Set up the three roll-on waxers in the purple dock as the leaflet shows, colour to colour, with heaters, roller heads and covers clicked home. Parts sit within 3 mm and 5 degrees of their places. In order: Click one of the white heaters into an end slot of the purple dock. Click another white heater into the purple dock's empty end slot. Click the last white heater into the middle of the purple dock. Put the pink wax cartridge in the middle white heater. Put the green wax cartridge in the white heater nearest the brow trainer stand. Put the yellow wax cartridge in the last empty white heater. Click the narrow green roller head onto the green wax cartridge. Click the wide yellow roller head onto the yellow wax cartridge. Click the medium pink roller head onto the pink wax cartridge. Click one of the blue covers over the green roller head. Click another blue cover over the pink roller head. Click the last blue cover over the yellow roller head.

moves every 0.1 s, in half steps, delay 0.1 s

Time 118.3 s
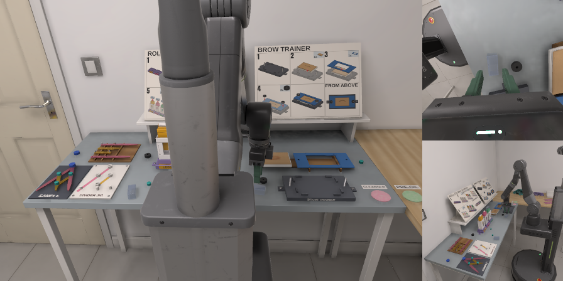C529 R530649447500600500529500596038e504509409

hold
hold
hold
R497500500
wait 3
R501544499
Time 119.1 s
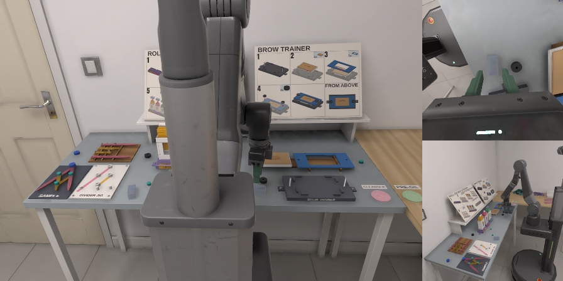C529 R529649447500600500529500596038e504509409

R501582499
R500572500
R500536500
hold
R500502497
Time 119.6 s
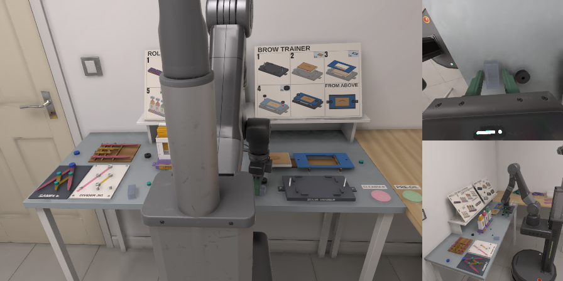C529 R530662447500600500529500596038e507517423

hold
hold
R499498499500500500462
hold
hold
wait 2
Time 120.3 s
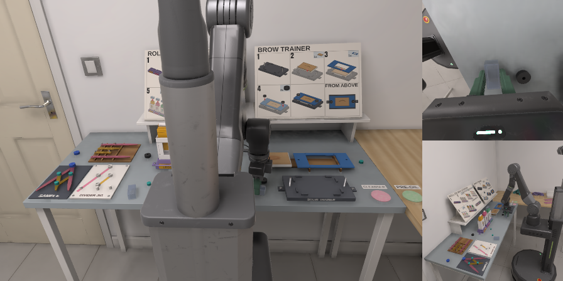C529 R530662447500600500529500596025e507517423

hold
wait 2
R500468497
R499434499
R494408503500498500500
R489396509500494500500
